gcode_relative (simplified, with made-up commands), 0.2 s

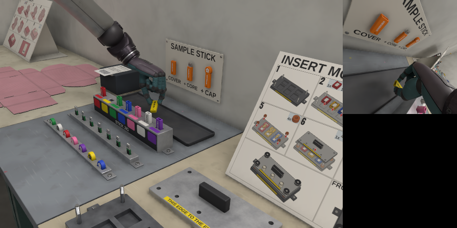R 702 22 57, -8 -23 -97, 67 -73 12, 5, tips 15 32 125, 15 61 126, 6 44 68, -10 41 60, -22 40 55. Base. Camera 145 -735 447, 58 70 -42, 78 -63 1

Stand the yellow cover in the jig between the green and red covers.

G91 G1 X-10.6 Y8.7 Z9.3 A3.7 B-6.9 C-3.3 S0.0
